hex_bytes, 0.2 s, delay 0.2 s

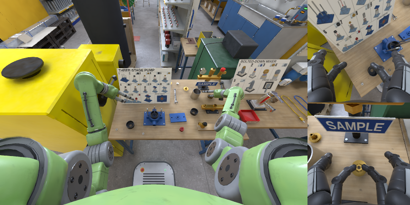R 508 695 583, -6 75 65, 100 0 8, 126, tips 18 -72 146, 18 70 145, -18 14 148, -18 -13 148. L -214 523 421, 29 86 41, 82 0 -57, 126, tips 18 85 141, 18 -84 142, -18 -39 147, -18 39 147. Base. Head 0 55. Camera 754, 0 82 57, 100 0 0

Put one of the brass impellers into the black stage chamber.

8026306EE8008008000008008008008008008008008008008008008007FF8047FD800800800007800800800800800800800800800800800800800800800800800
